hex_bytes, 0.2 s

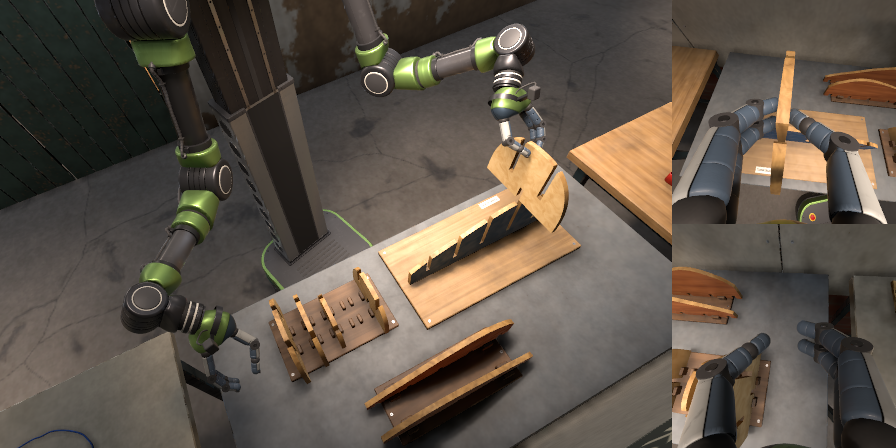R -270 789 177, 42 71 -57, -81 0 -59, 29, tips 0 -24 146, 12 22 147, -12 22 147. L 379 689 641, 40 63 -67, -88 4 -48, 6, tips 0 11 145, 12 -12 147, -12 -12 147. Base. Camera 1044, -9 83 56, 99 11 0

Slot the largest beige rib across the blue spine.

800800800800800800C3F8008008008008008008008008007D281882F80D84380BFFF800800800800800800800800800800800800
